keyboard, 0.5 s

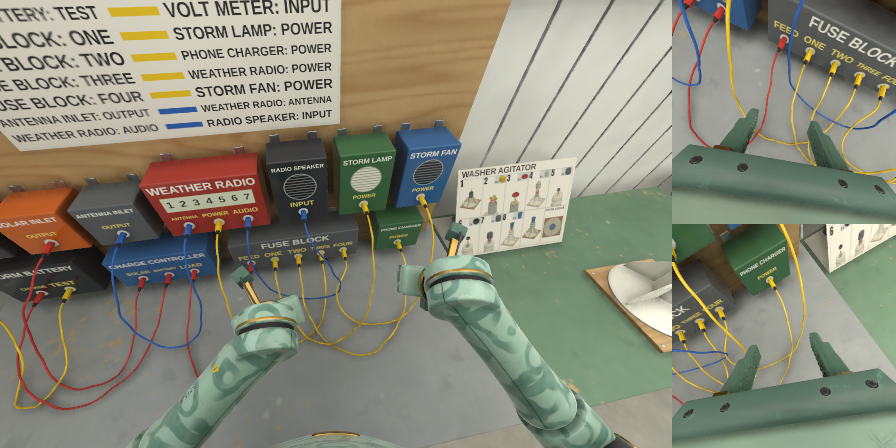R 169 466 280, 8 82 57, 99 0 -14, 66. L -135 521 240, -21 82 54, 93 -1 38, 66. Base. Head 0 47. Camera 1477, 0 74 68, 100 0 0

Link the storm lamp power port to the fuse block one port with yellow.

R> d19 f20 s10 e4 L> a11 s23 q5
